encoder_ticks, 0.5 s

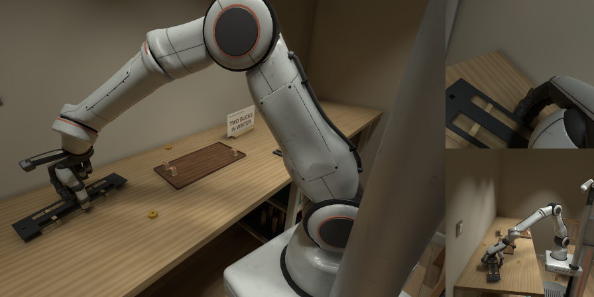R joints -42 25 96 -36 29 34, 594 445 832, 1 1 -100, 92 38 2, 78, tips 22 16 177, 34 115 178, 9 115 178, -14 58 85, -30 58 77. Torso joints 376. Base. Camera -101 355 1264, 75 -48 -46, -54 -84 -2
1572,2332,3142,1639,2381,2440,78,22,16,177,34,115,178,9,115,178,-14,58,85,-30,58,77,376,0,0,2048

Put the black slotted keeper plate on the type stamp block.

1571,2324,3136,1648,2394,2422,63,22,24,177,34,112,178,9,111,177,-14,59,80,-30,59,73,376,0,0,2048
